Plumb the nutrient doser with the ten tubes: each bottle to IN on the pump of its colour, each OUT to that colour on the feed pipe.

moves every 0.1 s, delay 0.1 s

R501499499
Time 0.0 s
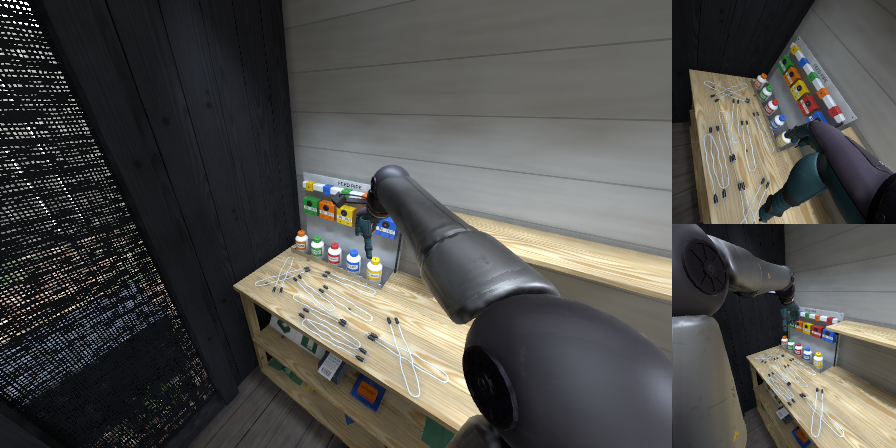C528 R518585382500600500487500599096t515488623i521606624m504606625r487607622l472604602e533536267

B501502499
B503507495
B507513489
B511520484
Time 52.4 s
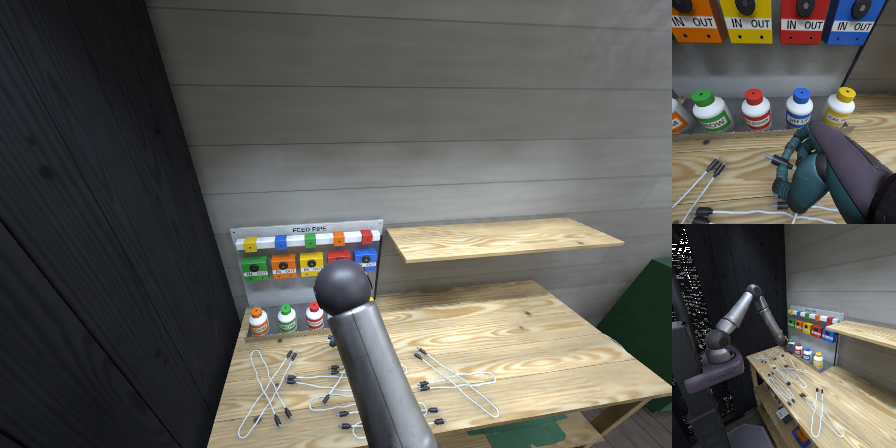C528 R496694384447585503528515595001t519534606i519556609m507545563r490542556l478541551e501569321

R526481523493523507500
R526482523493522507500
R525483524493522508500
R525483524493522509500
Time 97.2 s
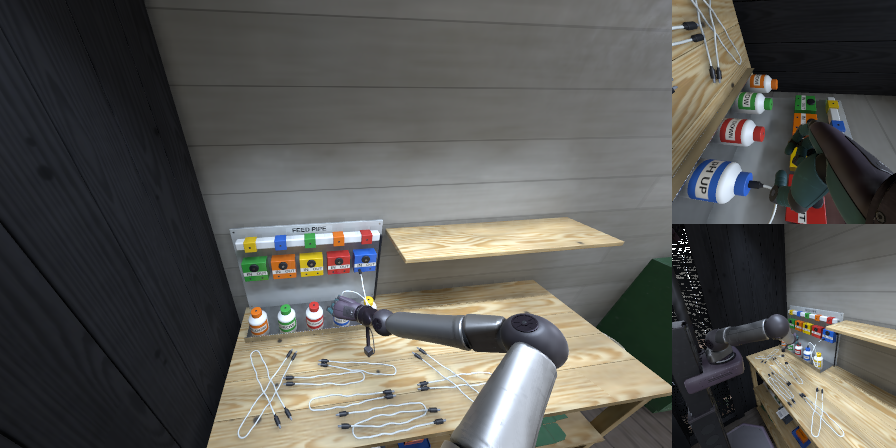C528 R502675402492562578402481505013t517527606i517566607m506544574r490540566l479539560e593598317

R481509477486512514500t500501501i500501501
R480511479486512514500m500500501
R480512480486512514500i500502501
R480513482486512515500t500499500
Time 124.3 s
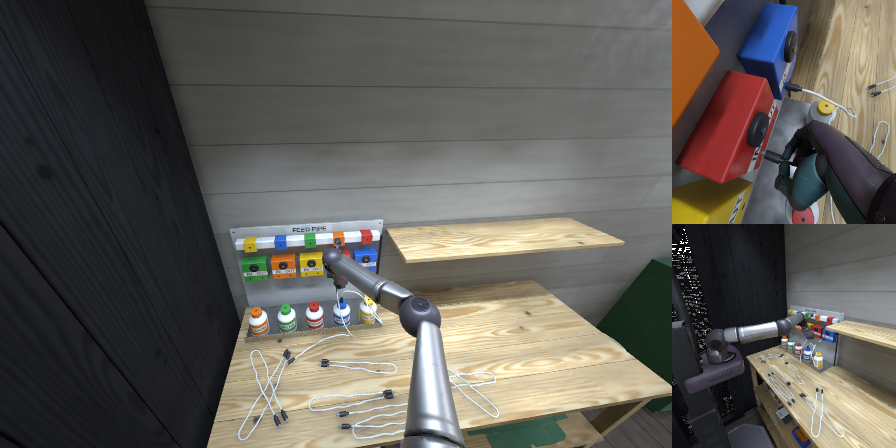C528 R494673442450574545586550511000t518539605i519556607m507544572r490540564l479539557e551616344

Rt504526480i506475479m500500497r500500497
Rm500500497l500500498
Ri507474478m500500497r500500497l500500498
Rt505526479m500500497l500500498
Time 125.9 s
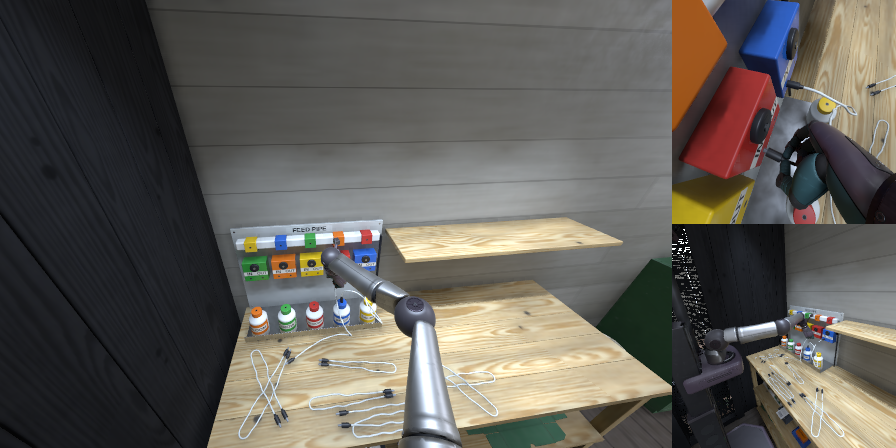C528 R493673444451574545586551510000t517542605i518557607m507545563r490542556l478542551e548617346

R499496515
hold
hold
hold
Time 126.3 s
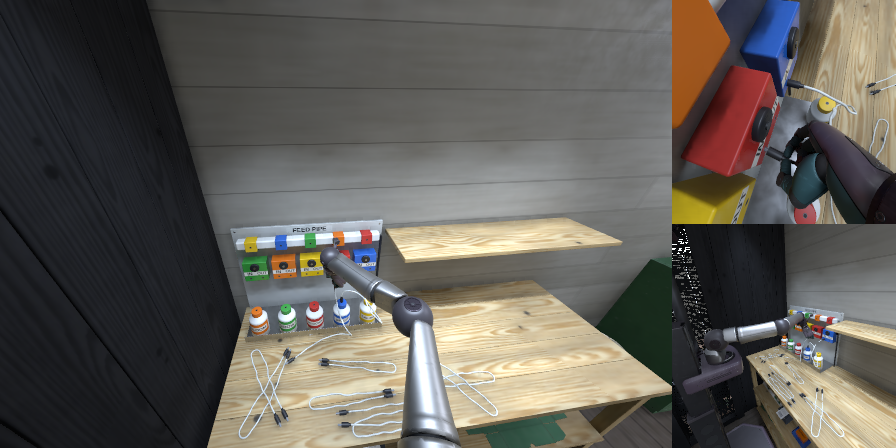C528 R492673445451574545586551510000t517543604i518559607m507545563r490542556l478542551e546617347

R504496510
R507496506
R508496506
R507495507
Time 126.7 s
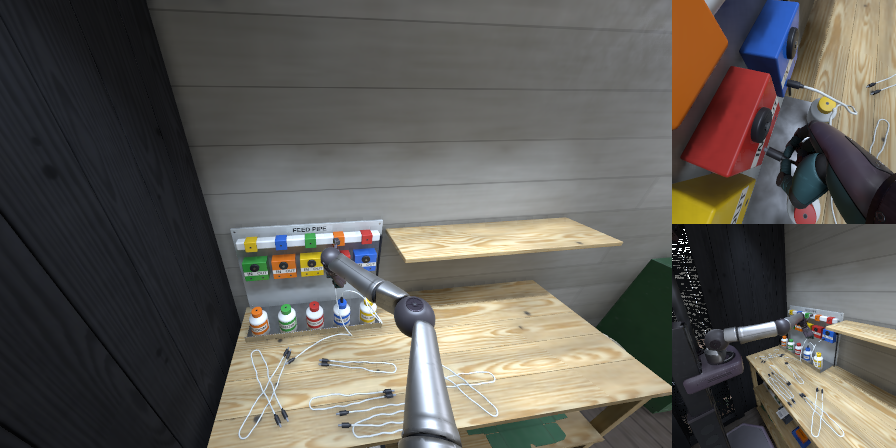C528 R493673444451574545586551510000t517543604i518559607m507545563r490542556l478542551e548617346

R505496510
R503495513
R502496514
R501497513
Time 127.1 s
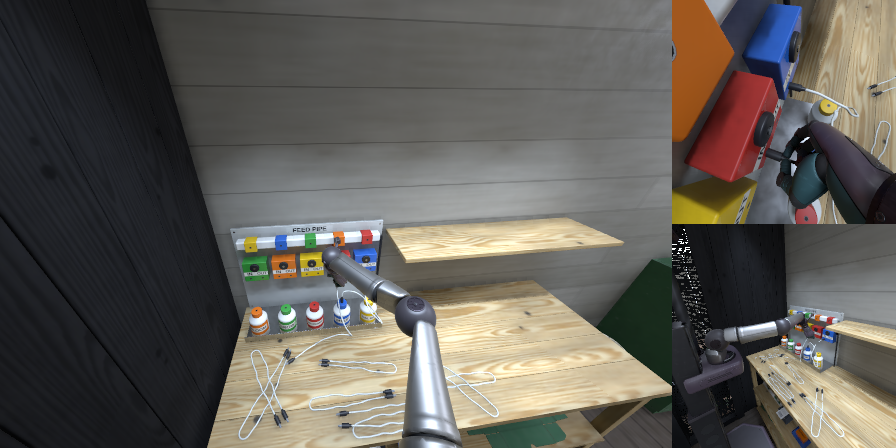C528 R494672445451574545586550511000t517543604i518559607m507545563r490542556l478542551e548617346

hold
hold
hold
hold
R502498501t505522483i506472481r500501499
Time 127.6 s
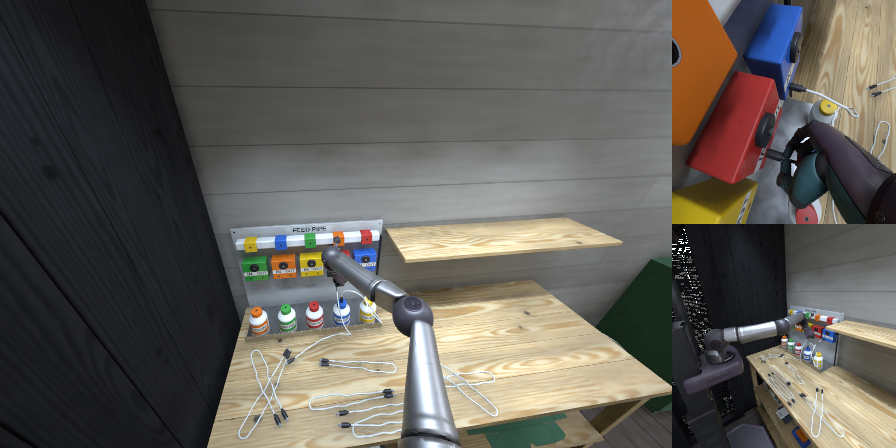C528 R493672445450574545586551511000t517543604i518559607m507545563r490542556l478542551e547617347

R503499492t505520484i506473482
R503499490t503513491i504480489m500500503r500500502l500499501
Rt501498498i501496497m500499506r500499503l501497503
Rt500487500i499508499m499499511r500498508l501498507
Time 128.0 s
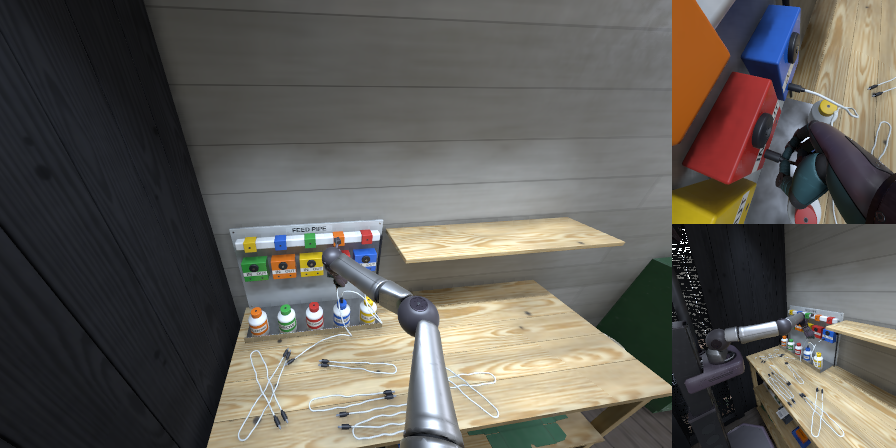C528 R494672442450574546586551511000t517541606i519557608m507545564r490542557l478541552e550616344

Rt500485501i499511499r500499505
Rt499486502i498512500m500499504l500500505
Rt500494501i499505501m500500502r500500502l500500502
Rt500499500r500500502l500500502
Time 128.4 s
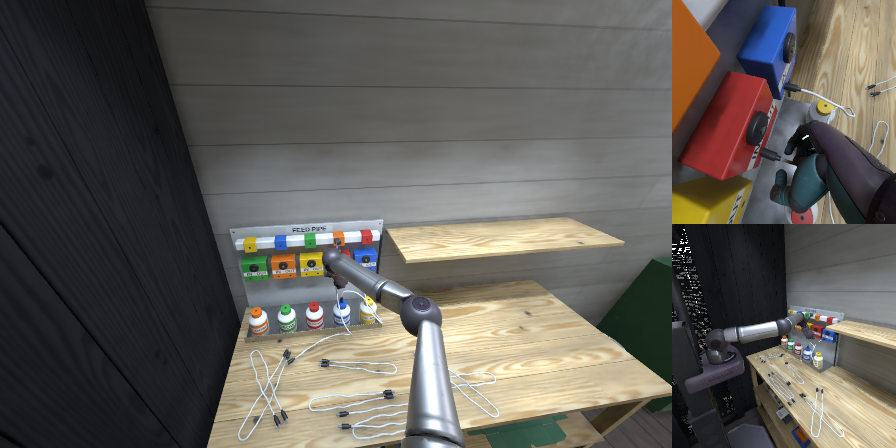C528 R494672442450574545586550511014t517526607i517568607m506543573r490541563l478539558e551616344

Rt500502500i500499501r500500502
R503496496i500499500r500500502
R506491493t500501500
R511485485r500499501
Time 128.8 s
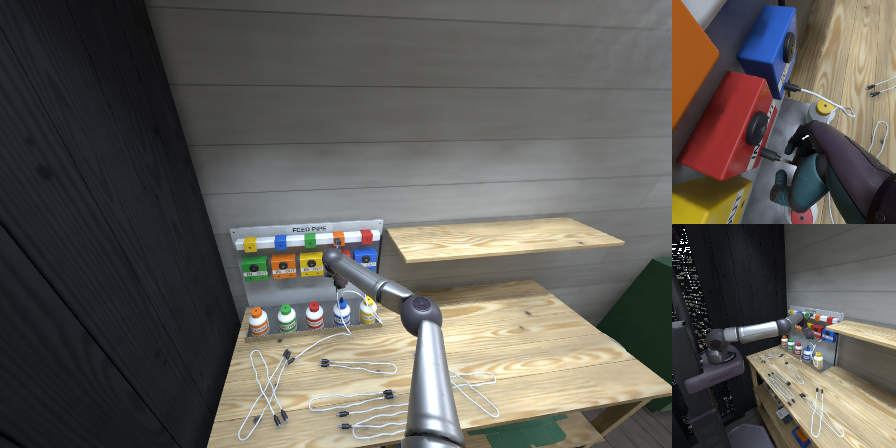C528 R494672441450574545586550511013t517527607i517567608m506543574r490541565l478539560e552615344

R514481475
R517480461e538485486
R517482450e543484482
R511487445502496499500e544485479
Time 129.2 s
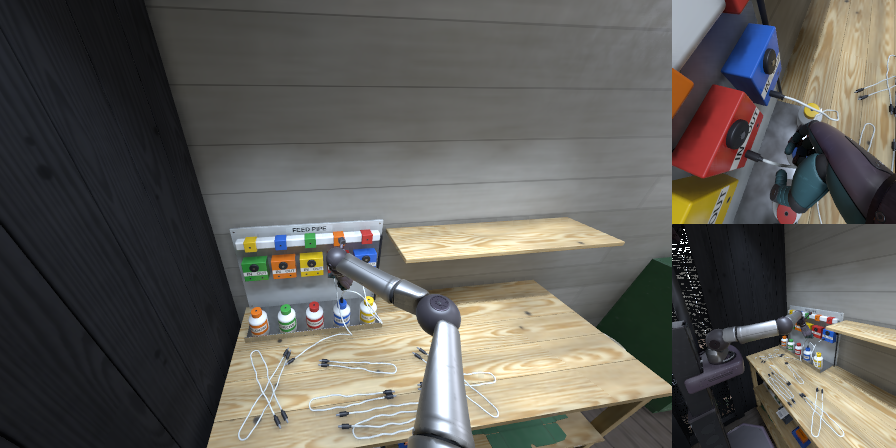C528 R499666432450574546586550511013t517528606i517567608m506543574r490540566l478539560e560611341

R504492446504491498500e539490480
R497500453507485497500e533495482
R492505461508481496500
R488510467509479495500
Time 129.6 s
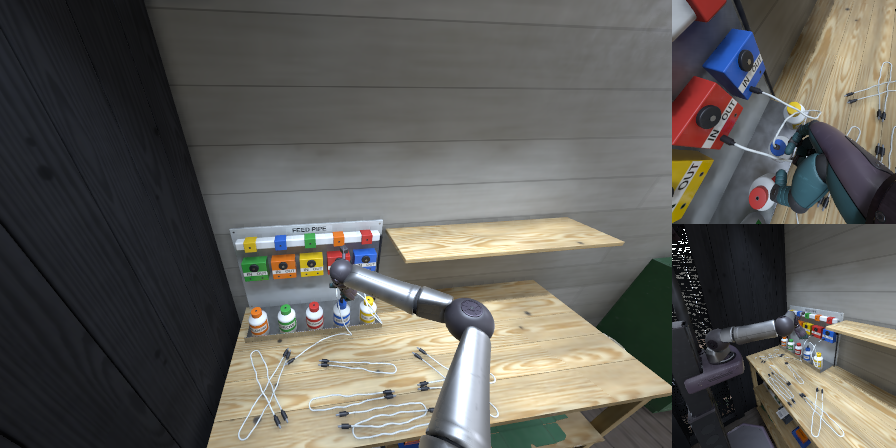C528 R500664416447573544585547523013t517527606i517567608m506543574r490540566l478539560e574607334

R485513471509478495500
R483516475509478495500
R482518477508478495500
R482519480508478495500
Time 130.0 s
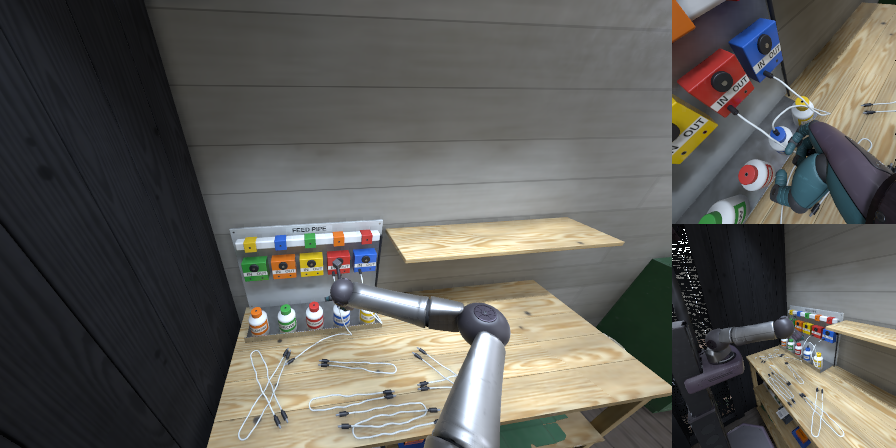C528 R494669406441572538579538549013t517527606i517567608m506543574r490540566l478539560e580607331

R482520481508478495500e506511498
R482520483508478495500e505514499
R482520484508478495500e505513499
R481520486507478495500
